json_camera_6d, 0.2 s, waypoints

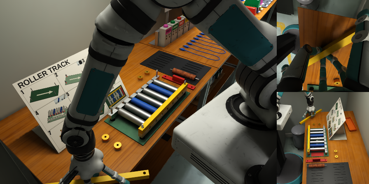R -153 291 673, 1 78 62, -14 -62 77, 18, tips 0 -18 146, 112 -36 130, 9 14 146, -9 13 146, -112 -36 130. Base. Camera 662, -1 -78 -63
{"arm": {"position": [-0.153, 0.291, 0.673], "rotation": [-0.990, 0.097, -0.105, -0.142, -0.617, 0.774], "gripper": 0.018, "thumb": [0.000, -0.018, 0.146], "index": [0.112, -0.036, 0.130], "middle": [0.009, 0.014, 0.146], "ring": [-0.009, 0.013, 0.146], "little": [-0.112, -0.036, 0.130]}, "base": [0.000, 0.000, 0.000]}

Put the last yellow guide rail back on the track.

{"arm": {"position": [-0.153, 0.291, 0.673], "rotation": [-0.991, 0.090, -0.099, -0.133, -0.619, 0.774], "gripper": 0.012, "thumb": [0.000, 0.015, 0.119], "index": [0.106, -0.034, 0.135], "middle": [-0.008, -0.012, 0.123], "ring": [0.008, -0.012, 0.123], "little": [-0.105, -0.034, 0.136]}, "base": [0.000, 0.001, 0.001]}
